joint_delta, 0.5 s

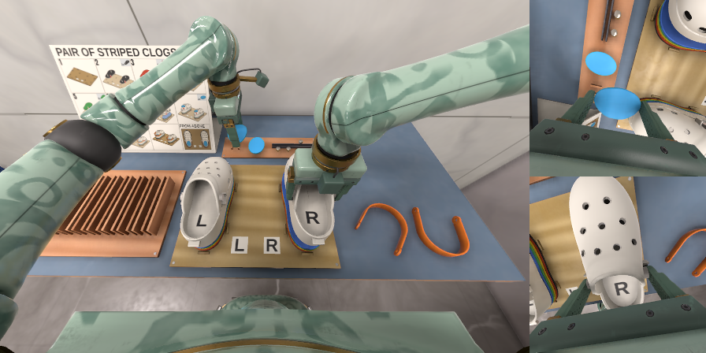R joints 126 32 -112 130 124 -84 117, 371 -107 117, 0 1 -100, -1 -100 -1, 96. L joints 85 16 -61 79 120 -134 15, 574 79 116, 1 -8 -100, -100 1 -1, 78. Torso joints 243. Base. Head 0 55. Camera 179 0 457, 57 0 -82, 0 -100 0

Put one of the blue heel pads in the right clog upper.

R501492503505500505510494 L530522482555566501556499 B500500500
